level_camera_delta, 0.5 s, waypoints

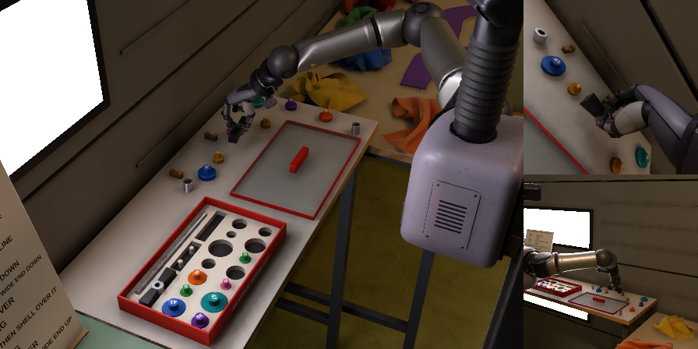R -49 853 1281, -2 100 0, -95 -1 32, 15, tips 13 25 104, 20 51 105, 5 54 105, -9 34 51. Base. Camera 914, 0 61 79, 100 0 0

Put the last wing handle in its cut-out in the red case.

R480484369498501507486t501510497i499496499m500494498r500501497 B500500500
